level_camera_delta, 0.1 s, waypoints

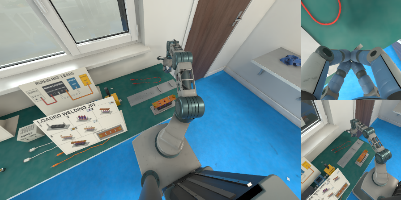R 168 687 783, 2 100 4, 82 -4 57, 6, tips 0 -12 158, 11 0 158, 0 13 158, -11 0 158. Base. Head -23 57. Camera 768, 0 84 54, 100 0 0

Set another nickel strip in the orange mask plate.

R486462417497417498494t500503499i497500498m500496498r503500498 B500500500 E501497
